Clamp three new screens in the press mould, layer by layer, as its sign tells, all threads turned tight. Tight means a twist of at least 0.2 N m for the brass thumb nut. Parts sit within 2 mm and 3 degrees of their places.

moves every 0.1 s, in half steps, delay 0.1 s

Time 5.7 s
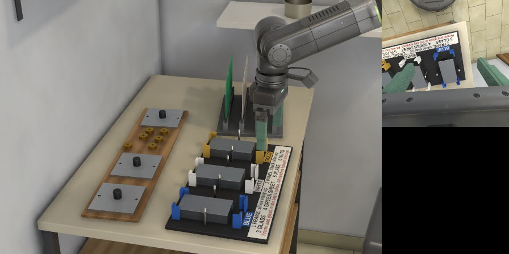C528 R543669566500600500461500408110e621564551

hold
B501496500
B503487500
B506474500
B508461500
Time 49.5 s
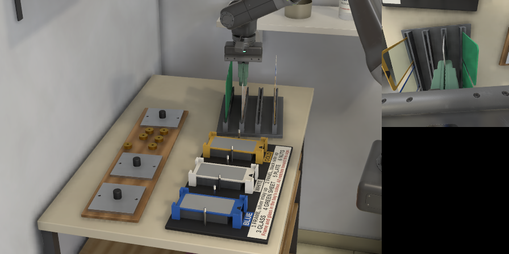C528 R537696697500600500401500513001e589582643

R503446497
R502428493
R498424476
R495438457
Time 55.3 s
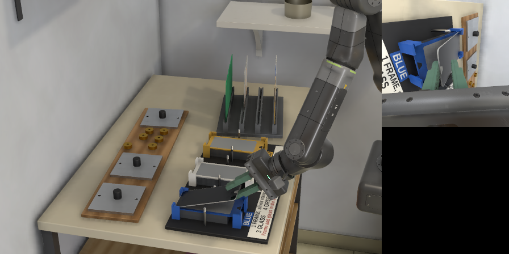C528 R523714576422559521443419515019e586586572

R516526497
R516518497
R517512499
R514506498
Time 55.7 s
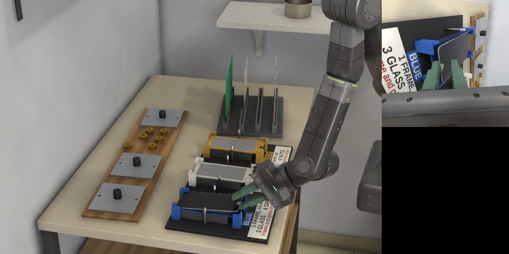C528 R526720575422559521443419515019e583591565

R514502498
R514500498
hold
R503498500
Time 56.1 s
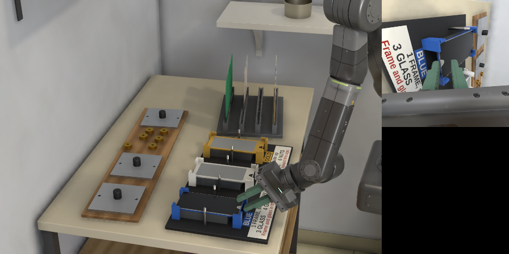C528 R529721575422559521443419515019e583592563

hold
hold
R503486500
R504474502500500500504
R509458511497498500500
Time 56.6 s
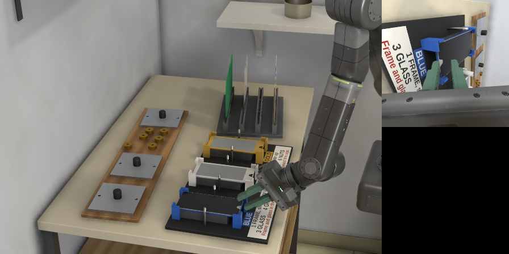C528 R529719575422559521443419515019e584591564

R511448522494494500500
R512452545492486496500
R509462566488482492500
R508472580485480489500
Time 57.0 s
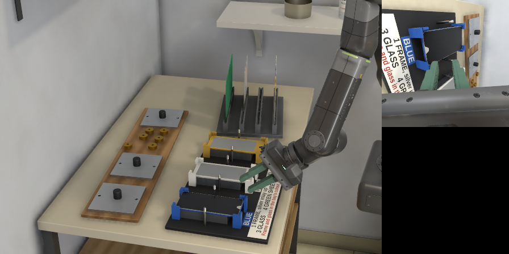C528 R531709581422562512440421515023e592581575

R507480589487480485500
R508482593493480482500
R509482594497482481500
R510480596502490480500
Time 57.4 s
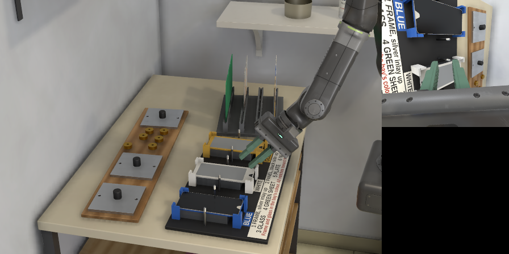C528 R532705601430571496429431511023e597574594

R507480599506498479500
R506480603506506479500
R507480607507512481500
R508480609507516481500
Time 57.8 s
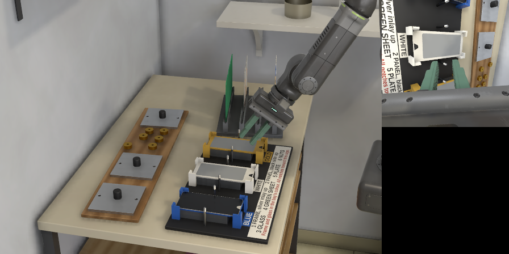C528 R534700622442582498419443510023e605569607

R504478610507516481500
R504480610506512479500
R505480608506508479500
R505480605506504479500
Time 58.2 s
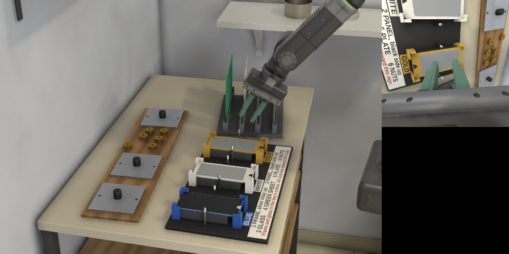C528 R536696646456590507412455517023e609568615

R504480604503502479500
R503482602502500480500
R502482601500500482500
R503482600499498480500
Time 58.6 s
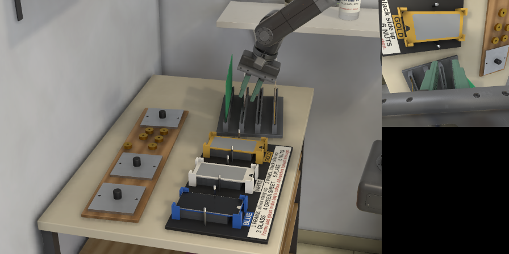C528 R537692669471595509406469517023e607570623

R506482600497498481500
R506482600496496483500
R506482600496496483500
R506482600496496483500
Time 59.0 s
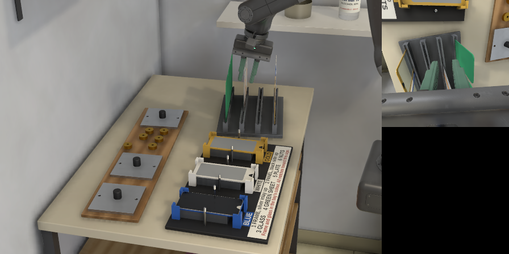C528 R538688691484599505403483516023e601574634

R506482597496496483500
R508484590494496484500
R508486580497498487500
R505488559498498491500
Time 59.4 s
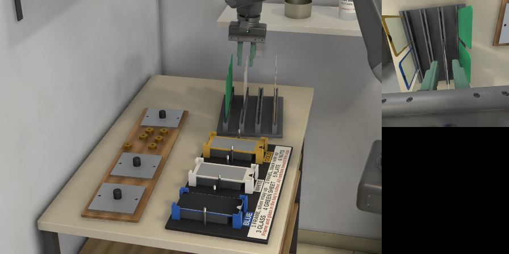C528 R540685712497600501401497514023e594581646

R503492534499498496500
R502496514
R501496502502500499500
hold
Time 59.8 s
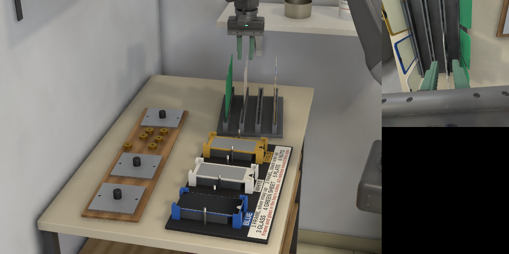C528 R540684719500600500401500513023e591585652

hold
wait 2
R502498496
R500498494
hold
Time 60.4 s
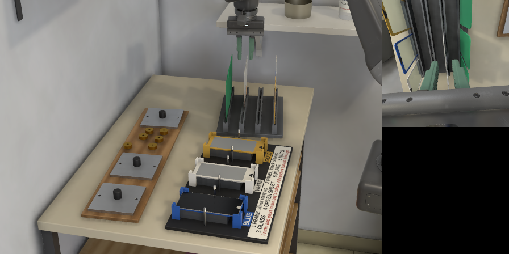C528 R540683719500600500401500513023e591585652

hold
hold
R502516496
R502534496
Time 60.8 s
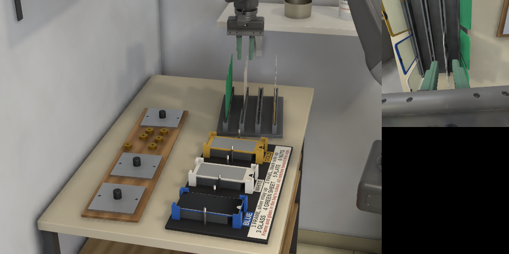C528 R540684719500600500401500513023e591585652

R502546499
R502548499
R502538499
R502522496
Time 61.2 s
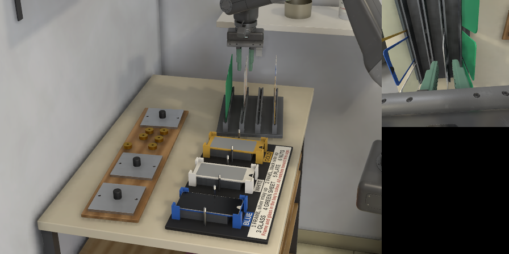C528 R540694718500600500401500513023e589588654

R502508496
hold
R502498499
R502498499500500500476
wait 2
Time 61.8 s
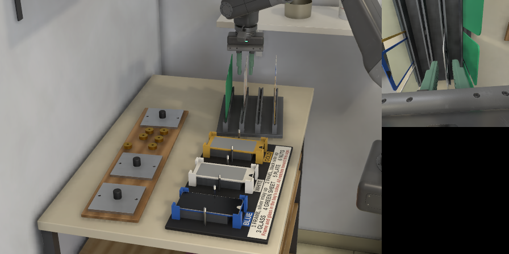C528 R540696718500600500401500513023e588589655

hold
hold
hold
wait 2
R502486499
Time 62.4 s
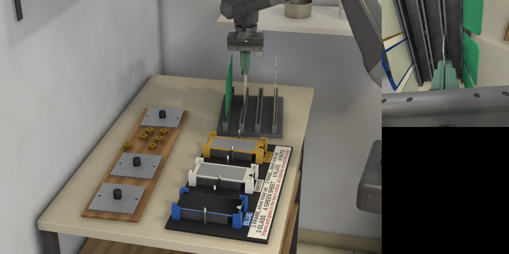C528 R540696718500600500401500513001e588589655

R500470497
R500446497
R501428492
R499426477
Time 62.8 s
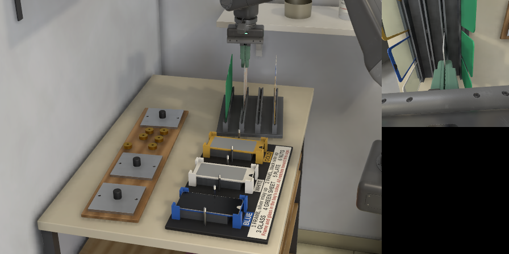C528 R540688718500600500401500513001e590587653

R495438457
R493462433501500504500
R491484416503502510500
R491502403504504517500
